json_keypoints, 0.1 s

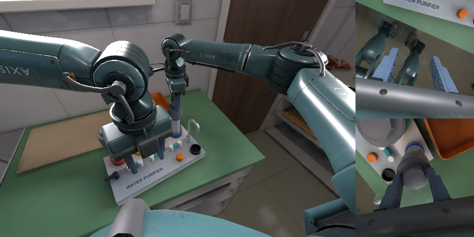R 560 -127 1006, 0 0 -100, 100 -2 0, 41. L 302 0 1064, 1 0 -100, 31 -95 1, 54. Base. Camera 110 -20 1360, 71 -18 -68, -25 -97 0
{"right": {"points": [560.4, -126.7, 1125.5, 529.9, -126.0, 1005.5, 590.9, -127.0, 1005.5]}, "left": {"points": [301.6, 0.5, 1184.1, 313.7, -35.3, 1064.3, 291.0, 35.3, 1063.8]}, "base": [0.0, 0.0, 0.000]}

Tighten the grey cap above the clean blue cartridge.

{"right": {"points": [560.5, -126.6, 1125.5, 524.6, -125.1, 1005.5, 596.2, -127.9, 1005.5]}, "left": {"points": [301.6, 0.2, 1184.0, 313.8, -35.5, 1064.3, 291.1, 35.0, 1063.8]}, "base": [-0.1, -0.1, 0.000]}
